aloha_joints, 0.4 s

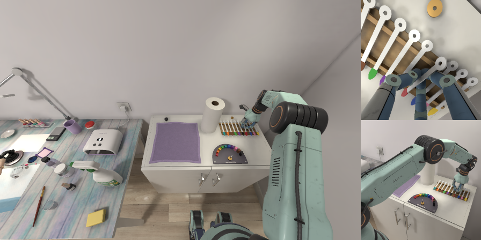R joints 20 56 56 9 62 55, 596 -202 24, -1 10 -99, 19 -98 -10, 0, tips 0 -7 148, 6 4 148, -7 4 147. Torso joints 253. Base. Camera 51 215 697, 65 4 -76, 6 -100 0
[0.348, 0.986, 0.983, 0.162, 1.078, 0.958, 0.00, 0.000, -0.007, 0.148, 0.006, 0.004, 0.148, -0.007, 0.004, 0.147, 0.253, 0.000, 0.000, 0.000]

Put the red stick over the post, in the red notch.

[0.348, 0.993, 0.982, 0.163, 1.072, 0.956, 0.00, 0.000, -0.003, 0.146, 0.000, 0.000, 0.145, -0.002, 0.001, 0.145, 0.253, 0.000, 0.000, 0.000]
